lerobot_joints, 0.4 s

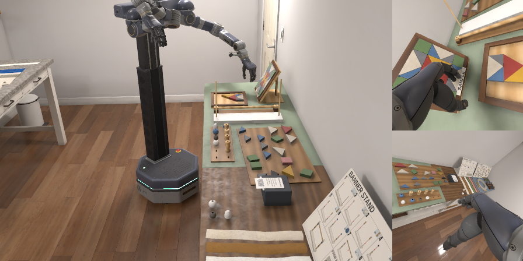R joints -8 107 63 74 -64 -101 -55, 543 -402 539, 3 0 -100, 100 -9 3, 96, tips 15 -12 123, 21 106 124, 4 106 125, -13 107 122, -28 104 102. L joints 80 65 -103 84 63 -39 4, 507 381 120, 0 0 -100, -99 15 0, 57, tips 15 -11 125, 24 -83 125, 6 -83 125, -10 -40 66, -22 -40 59. Torso joints 756. Base. Camera 2085 -1578 1009, -66 60 -46, 69 72 -4
{"right_j1.pos": -7.8, "right_j2.pos": 107.0, "right_j3.pos": 63.1, "right_j4.pos": 74.3, "right_j5.pos": -64.3, "right_j6.pos": -100.8, "right_j7.pos": -55.2, "right_grip.pos": 100, "right_thumb_x.pos": 15.0, "right_thumb_y.pos": -12.1, "right_thumb_z.pos": 123.1, "right_index_x.pos": 21.1, "right_index_y.pos": 105.7, "right_index_z.pos": 124.2, "right_middle_x.pos": 4.0, "right_middle_y.pos": 106.3, "right_middle_z.pos": 125.3, "right_ring_x.pos": -12.5, "right_ring_y.pos": 106.7, "right_ring_z.pos": 121.6, "right_little_x.pos": -28.1, "right_little_y.pos": 104.4, "right_little_z.pos": 102.2, "left_j1.pos": 79.6, "left_j2.pos": 64.6, "left_j3.pos": -102.7, "left_j4.pos": 84.4, "left_j5.pos": 62.8, "left_j6.pos": -38.9, "left_j7.pos": 3.5, "left_grip.pos": 59, "left_thumb_x.pos": 15.1, "left_thumb_y.pos": -11.0, "left_thumb_z.pos": 124.8, "left_index_x.pos": 24.1, "left_index_y.pos": -83.0, "left_index_z.pos": 125.5, "left_middle_x.pos": 6.2, "left_middle_y.pos": -82.7, "left_middle_z.pos": 125.3, "left_ring_x.pos": -10.1, "left_ring_y.pos": -40.3, "left_ring_z.pos": 65.9, "left_little_x.pos": -21.6, "left_little_y.pos": -39.5, "left_little_z.pos": 59.1, "t1.pos": 756.1, "forward.pos": 0.0, "left.pos": 0.0, "turn_left.pos": 0.0}

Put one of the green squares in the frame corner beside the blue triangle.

{"right_j1.pos": -7.6, "right_j2.pos": 107.0, "right_j3.pos": 63.2, "right_j4.pos": 74.1, "right_j5.pos": -64.2, "right_j6.pos": -100.7, "right_j7.pos": -55.1, "right_grip.pos": 100, "right_thumb_x.pos": 14.9, "right_thumb_y.pos": -12.0, "right_thumb_z.pos": 123.1, "right_index_x.pos": 21.1, "right_index_y.pos": 105.6, "right_index_z.pos": 124.3, "right_middle_x.pos": 3.9, "right_middle_y.pos": 106.3, "right_middle_z.pos": 125.3, "right_ring_x.pos": -12.6, "right_ring_y.pos": 106.7, "right_ring_z.pos": 121.6, "right_little_x.pos": -28.2, "right_little_y.pos": 104.3, "right_little_z.pos": 102.2, "left_j1.pos": 79.4, "left_j2.pos": 64.5, "left_j3.pos": -102.7, "left_j4.pos": 84.1, "left_j5.pos": 62.9, "left_j6.pos": -38.8, "left_j7.pos": 3.4, "left_grip.pos": 59, "left_thumb_x.pos": 15.1, "left_thumb_y.pos": -10.9, "left_thumb_z.pos": 124.8, "left_index_x.pos": 24.1, "left_index_y.pos": -83.2, "left_index_z.pos": 125.5, "left_middle_x.pos": 6.2, "left_middle_y.pos": -82.7, "left_middle_z.pos": 125.3, "left_ring_x.pos": -10.1, "left_ring_y.pos": -40.1, "left_ring_z.pos": 65.2, "left_little_x.pos": -21.7, "left_little_y.pos": -39.5, "left_little_z.pos": 59.6, "t1.pos": 756.1, "forward.pos": 27.4, "left.pos": -26.8, "turn_left.pos": 0.0}
